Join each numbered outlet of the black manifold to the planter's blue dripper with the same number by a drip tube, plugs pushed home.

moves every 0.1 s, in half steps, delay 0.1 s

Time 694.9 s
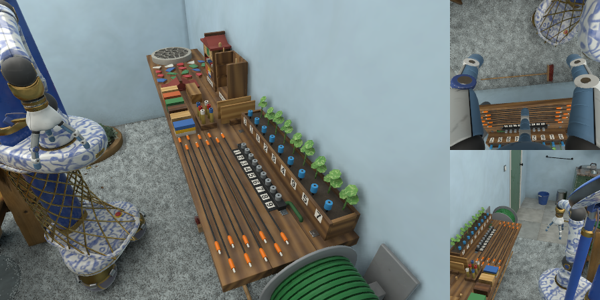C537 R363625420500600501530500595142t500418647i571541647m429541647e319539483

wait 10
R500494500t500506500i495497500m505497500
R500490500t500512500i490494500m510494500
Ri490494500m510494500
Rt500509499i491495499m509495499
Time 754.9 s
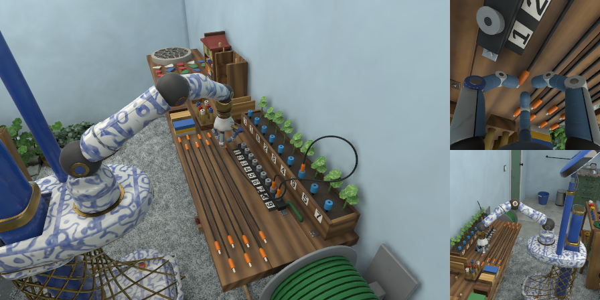C537 R490682499496600504406498466024t500480633i517510633m483510633e458584432

R501524498
R500512500
hold
hold
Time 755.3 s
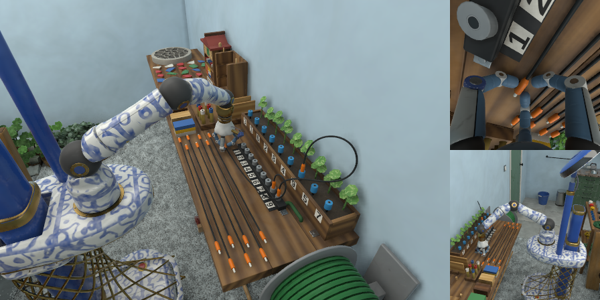C537 R490687499495600504406497466024t500480633i517510633m483510633e459587433

hold
R500500500
R500502500
hold
R500502500
Rt500504500i495497500m505497500
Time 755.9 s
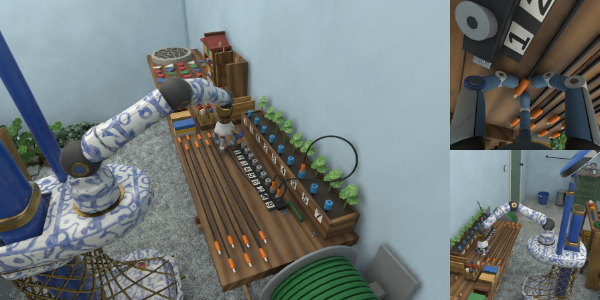C537 R490687499495600504406497466024t500480633i517510633m483510633e459587433

hold
Rt500504500
Rt500499500i495497500m505497500
R498502499t500499499i499499499m501499499
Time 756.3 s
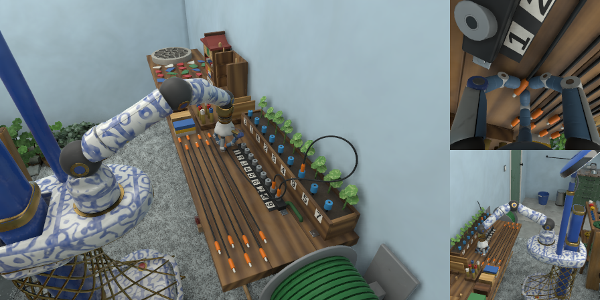C537 R490687499495600504406497466016t500483633i513508633m487508633e459587433

Rt500502498i497498497m503498497
R500502500t500505497i496497496m504497496
Rt500506497i494496496m505496496
R500502500
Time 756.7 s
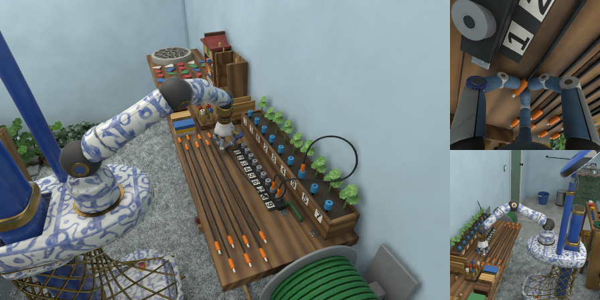C537 R490688499495600504406497466012t500483632i511507631m489507631e459587433

R500502500t500506498
R500502500
R500504500i497496497m503496498
Rt500505498i497495497
R500502500
hold
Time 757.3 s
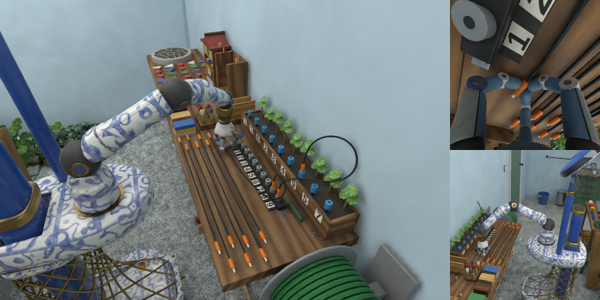C537 R490688499496600504406497466010t500484632i510507631m491507631e459588433

hold
R500490500t500511493i490490491m510491491
R500474500500498500500t500519487i480485480m519486481
R500450500498492499500t500523481i475482471m524483472
R503432499495484496500t500524482i474483469m524483470
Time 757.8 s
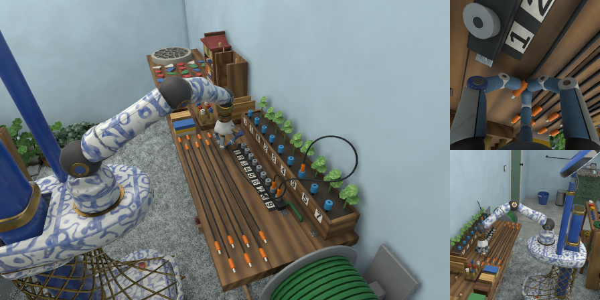C537 R490684499496600503407497465007t500485630i508507631m495507630e459586433

R504412500493476492500i474483470m522483472
R504394500488470492500
R509384495484464492500t500523483i473482469m522482470
R516382490482462491500
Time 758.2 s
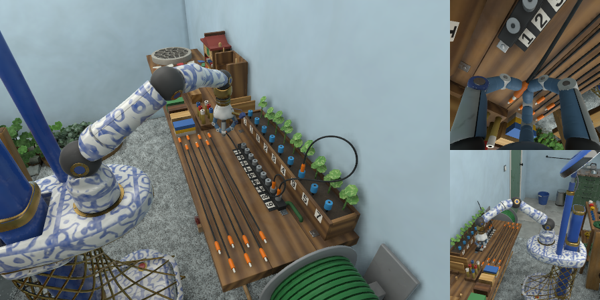C537 R492665498501600497415499448006t500486630i508507631m496508631e455579432

R527382482478460490500
R535384473474460490500
R545390466469460490500
R550396460465460490500
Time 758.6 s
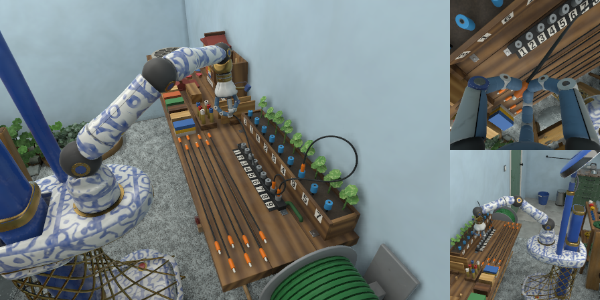C537 R498640494511598483433494426006t500486630i508508631m496508631e449574435

R555400455461460488500
R557404454460460485500
R557406454458462482500t500523482i473481468m523481469
R557406454456464481500
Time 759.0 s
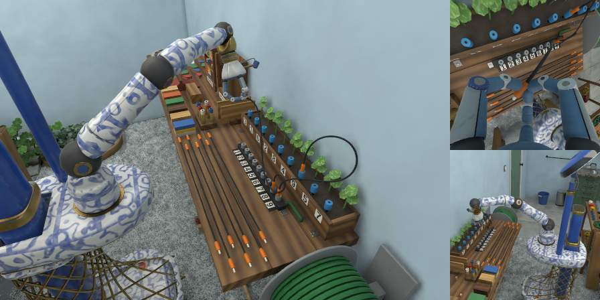C537 R510619484527589464455478413006t500487630i508508631m496508631e446574441

R559404455457468479500
R560404453458468476500
R560402453460470472500t500524482i472481467m523481468
R561406452464472469500
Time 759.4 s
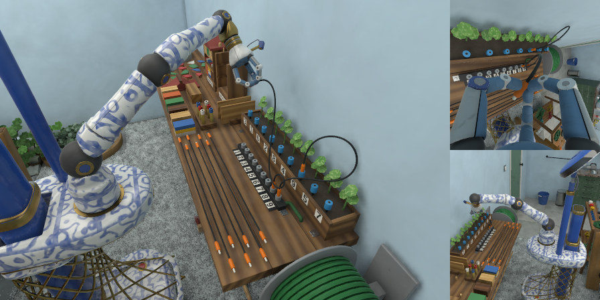C537 R523598474549571449471458414006t500487631i508507632m497508631e443574445

R569434449470474470500
R575470445476478471500
R563534457483482474500
R541590475491484478500
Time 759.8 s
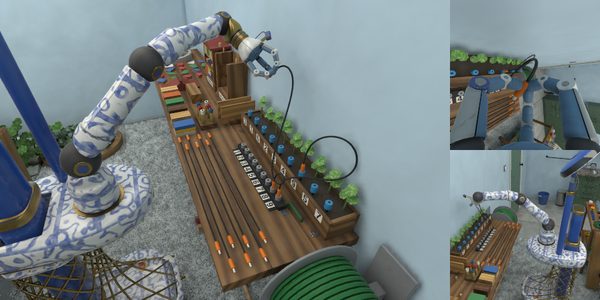C537 R538587463570548447475447419006t500487631i508508632m497508632e441566437

R527616486494480475500
R519614487499476471500
R514602489507470466500
R512594493515464465500
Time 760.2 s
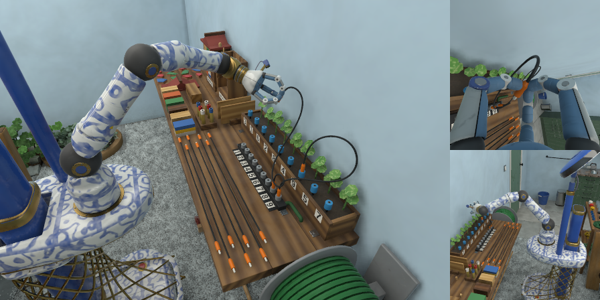C537 R544609460585531457477449417006t500487631i508508632m497508632e441562430

R511586492524460469500
R511580492530458474500
R512574494532458480500
R513570495534456485500
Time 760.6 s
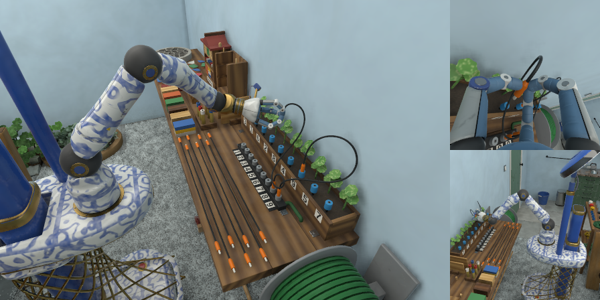C537 R546626460598516488493468405006t500487631i508508632m497508632e443562425

R512566497533454487500
R511560496531456491500
R510556498528462493500
R509552500521468497500
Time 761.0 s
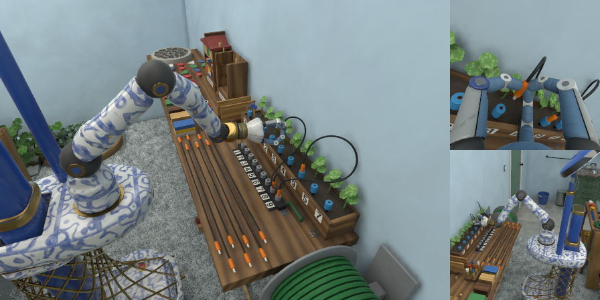C537 R549640460597508521522490403006t500487631i508508632m497508632e452568416

R508542502512480497500
R506528501
R504514500
hold
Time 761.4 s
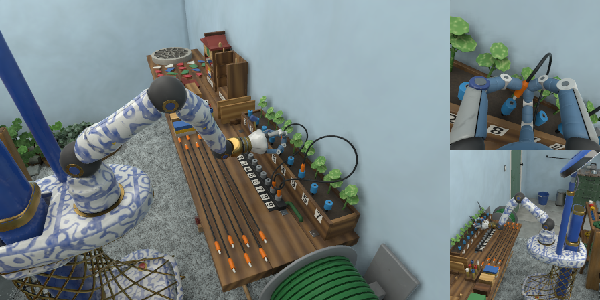C537 R550648461594504533533497406006t500487631i508508632m497508632e459577410

hold
R500498500
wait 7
R498502499501500498500
R495508497504500495500
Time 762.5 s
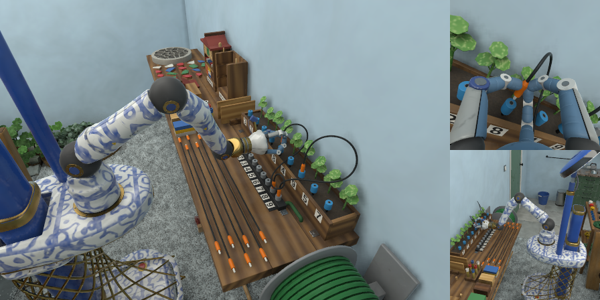C537 R550648461594504533533497406006t500487631i508508632m497508632e459577410

R495510497506500496500
R496510498506500496500
R501508498
R505508498
